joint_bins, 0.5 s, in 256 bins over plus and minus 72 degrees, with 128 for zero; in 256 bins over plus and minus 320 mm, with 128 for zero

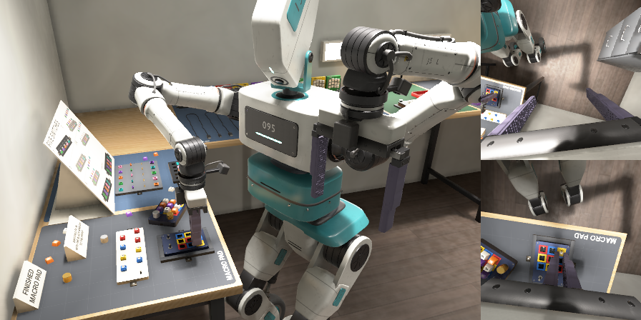R joints 108 17 -109 108 -77 73 -70, 383 -32 834, 1 0 -100, 41 91 0, 10. L joints 3 135 16 94 137 -101 14, 343 398 1126, 0 0 -100, 0 100 0, 128. Torso joints 267. Base. Camera 857 723 1492, -58 -69 -43, -76 65 -1

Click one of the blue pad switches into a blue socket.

130 129 130 125 131 132 124 19 128 128 128 128 128 128 128 255 128 128 128 128
